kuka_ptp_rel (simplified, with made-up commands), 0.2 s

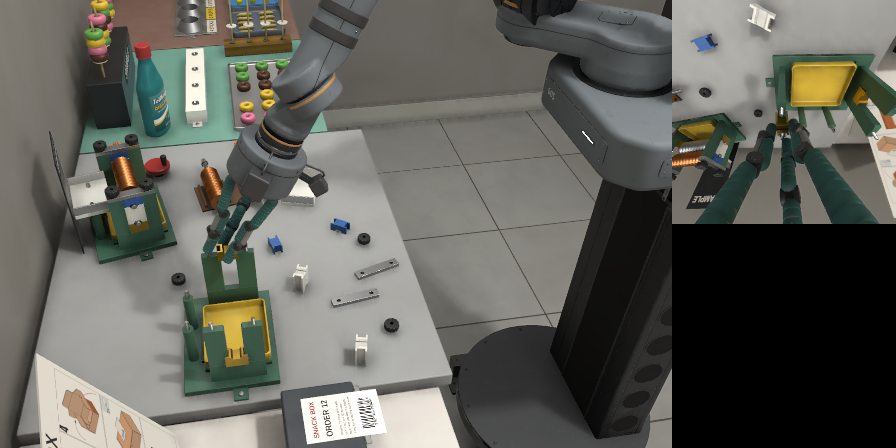R joints 39 -63 56 91 -63 15 34, 699 72 135, 47 0 -88, -59 74 -32, 23. Torso joints 803. Base. Camera 649 866 821, -12 -76 -64, -99 16 0

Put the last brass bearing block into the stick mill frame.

PTP_REL {A1 -1.27, A2 1.25, A3 -0.45, A4 1.27, A5 -2.84, A6 -0.51, A7 -5.12}
GRIP(20.0)
